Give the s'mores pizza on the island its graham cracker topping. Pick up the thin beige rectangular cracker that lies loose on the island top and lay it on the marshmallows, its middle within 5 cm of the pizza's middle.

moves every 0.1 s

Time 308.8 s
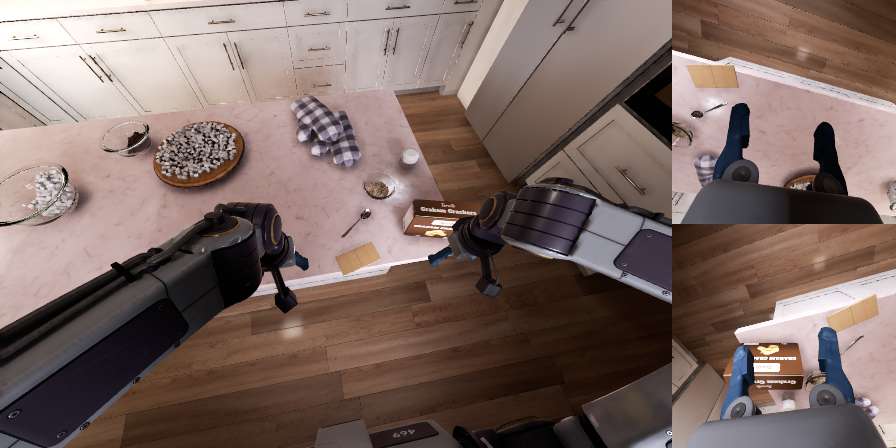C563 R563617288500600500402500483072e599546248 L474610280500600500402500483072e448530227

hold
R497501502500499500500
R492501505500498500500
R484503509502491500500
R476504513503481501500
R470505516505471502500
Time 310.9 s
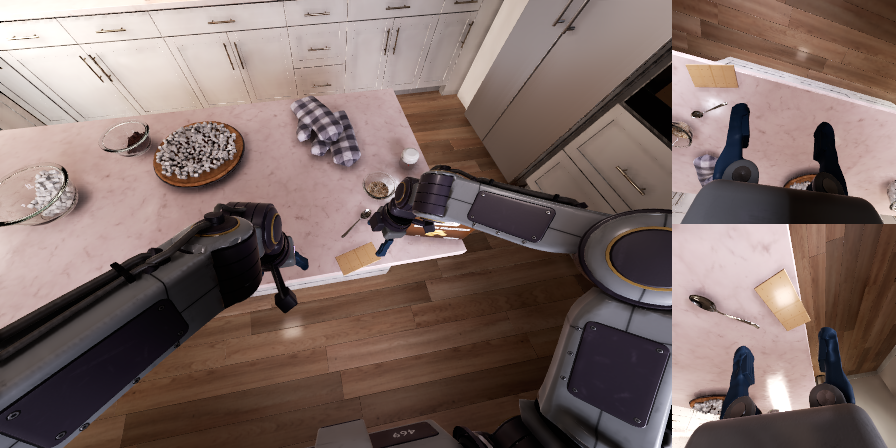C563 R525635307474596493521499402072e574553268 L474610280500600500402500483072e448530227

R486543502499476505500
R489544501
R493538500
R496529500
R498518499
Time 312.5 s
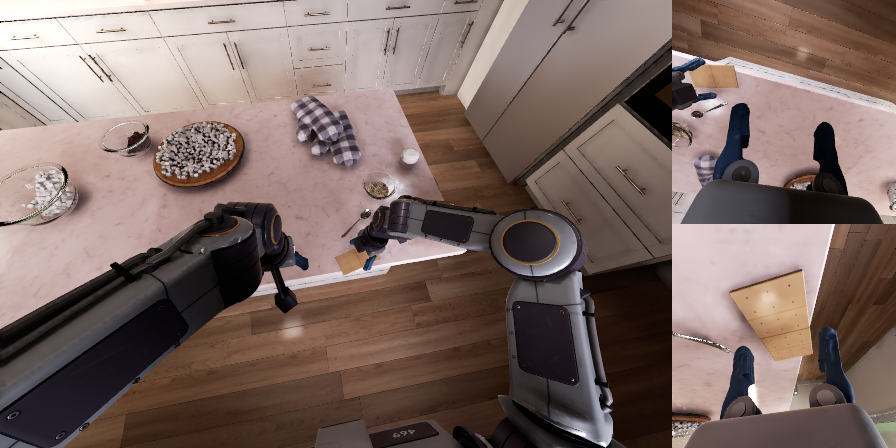C563 R517661304472595487541500409072e565568277 L473610280500600500402500483072e448530227

R496515497
R497509499
R498505499
R499503500
hold
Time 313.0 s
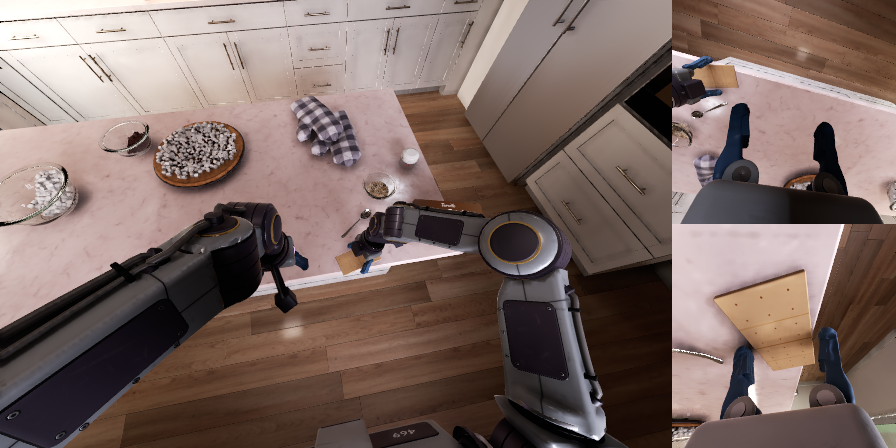C563 R516665303472595487541500409072e564571278 L473610280500600500402500483072e448530227

hold
R500500500500500500487
hold
hold
hold
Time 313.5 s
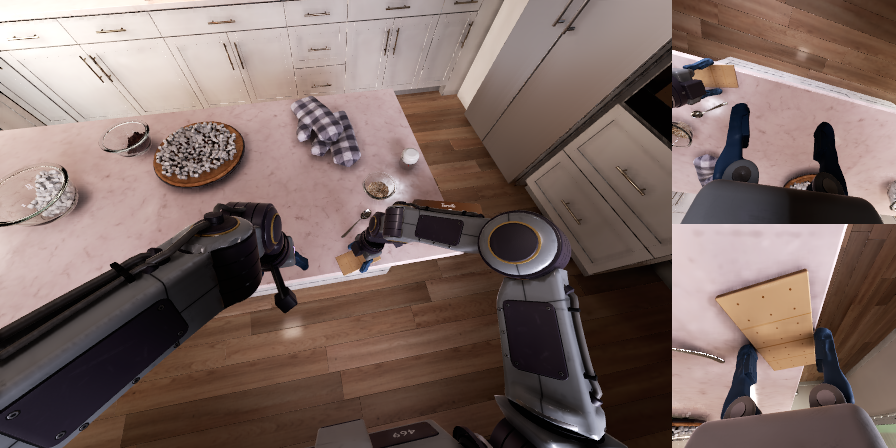C563 R516665303472595488541501409062e564571277 L473610280500600500402500483072e448530227

hold
hold
hold
R500498499500500500497e504501500
R500494499
R500485500
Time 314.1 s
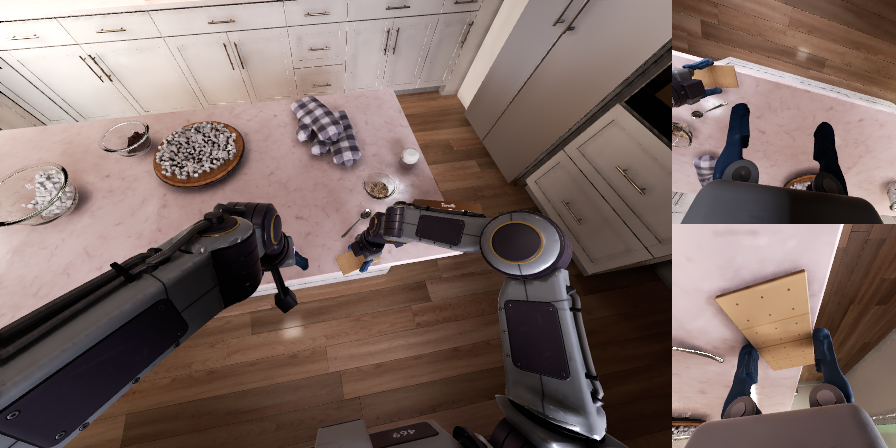C563 R516665303472595488541501409061e564571277 L474610280500600500402500483072e448530227

R501476501
R500466500
R500458500
R500454500499500500500
R500456500
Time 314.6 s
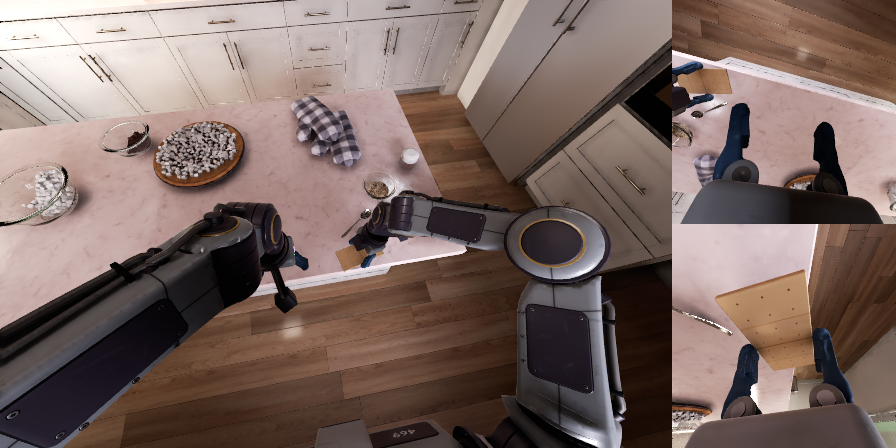C563 R516651303472595488541501409061e567562274 L473610280500600500402500483072e448530227

R500464499
R500475499
R500485500
hold
hold
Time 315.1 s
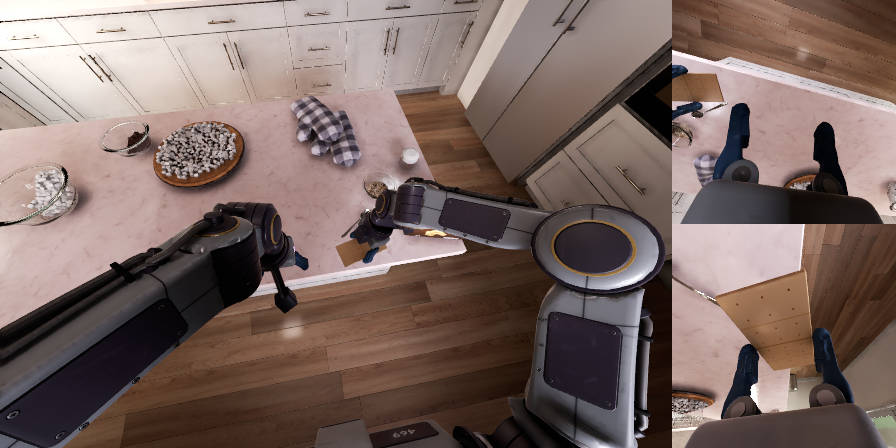C563 R516641303472595488541500409061e568556271 L473610280500600500402500483072e448530227

hold
hold
hold
B503502501
B509505504
B516510507
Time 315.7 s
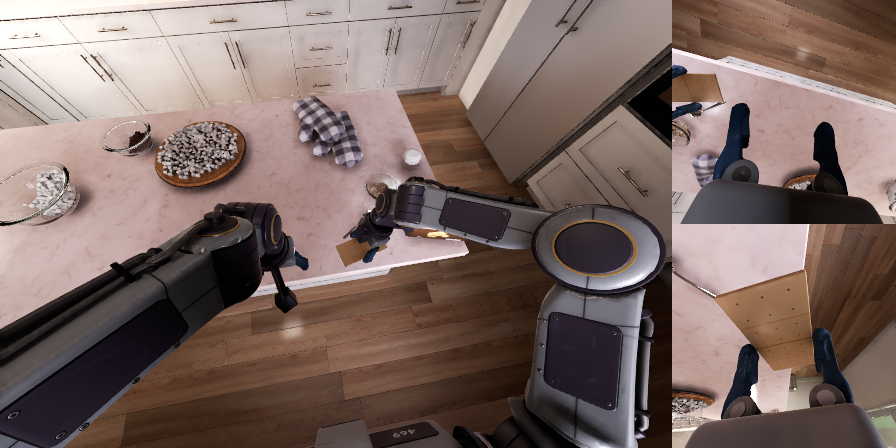C564 R516636305472595487541500409061e568551272 L473605282500600500401500483072e447525229

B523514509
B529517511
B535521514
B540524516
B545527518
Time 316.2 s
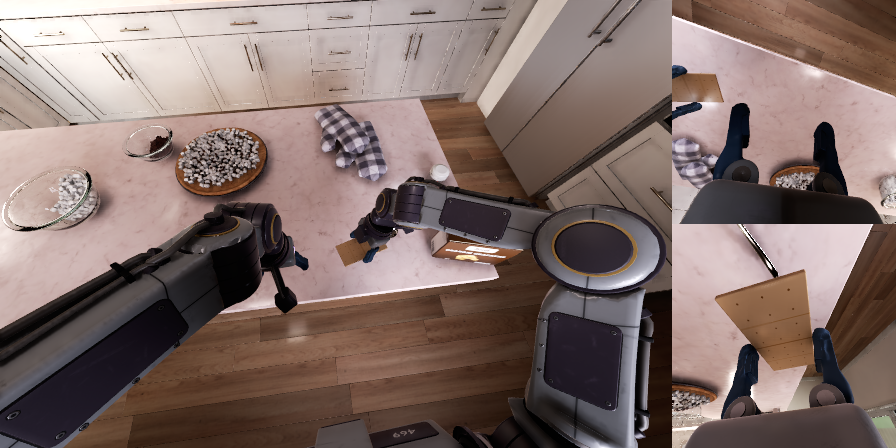C563 R512640303472595487541500409061e566555269 L469609280500600500402500483072e445529225

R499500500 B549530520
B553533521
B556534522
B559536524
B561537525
